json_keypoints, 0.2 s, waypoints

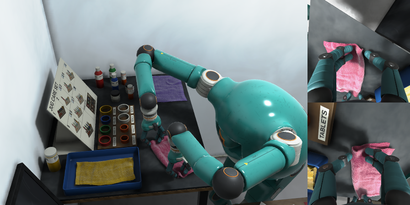R 404 -213 31, -7 0 -100, -100 -6 7, 30, tips 0 -24 146, 12 23 147, -12 23 147. L 396 1 32, -7 -1 -100, 100 7 -7, 28, tips 0 23 145, 12 -22 146, -12 -22 146. Base. Camera 887 780 1110, -35 -71 -61, -89 46 -3
{"right": {"points": [413.0, -212.6, 150.6, 429.6, -211.0, 29.1, 379.3, -214.2, 32.7], "thumb": [0.0, -24.5, 145.7], "index": [11.5, 23.2, 146.8], "middle": [-11.5, 23.1, 146.7]}, "left": {"points": [403.8, 2.3, 151.2, 419.4, 2.9, 29.9, 372.1, -0.2, 33.1], "thumb": [0.0, 22.7, 145.2], "index": [11.5, -22.1, 146.3], "middle": [-11.5, -21.9, 146.1]}, "base": [0.0, 0.0, 0.000]}

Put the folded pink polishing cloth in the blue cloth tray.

{"right": {"points": [416.8, -211.3, 143.6, 432.4, -210.1, 21.9, 382.0, -213.3, 26.0], "thumb": [0.0, -24.6, 145.7], "index": [11.5, 23.4, 146.7], "middle": [-11.5, 23.2, 146.7]}, "left": {"points": [403.4, 3.2, 143.2, 418.0, 3.5, 21.7, 370.7, 0.4, 25.3], "thumb": [0.0, 22.6, 145.3], "index": [11.5, -22.6, 146.4], "middle": [-11.5, -22.1, 146.1]}}
